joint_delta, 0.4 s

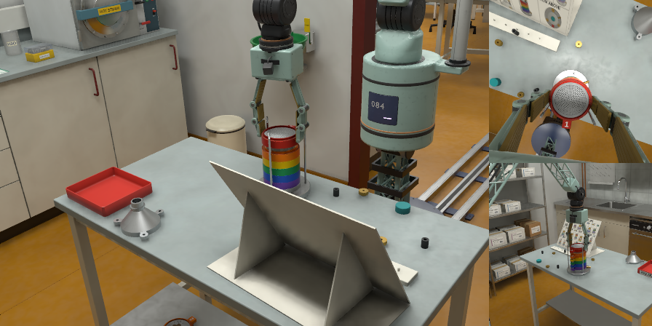R joints -3 40 99 0 42 -10, 821 43 191, -1 0 -100, 22 -98 0, 107. Torso joints 154. Base. Camera 1877 890 756, -66 -62 -44, -66 75 -6

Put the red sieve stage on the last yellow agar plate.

R499503502499494501494 B500500500
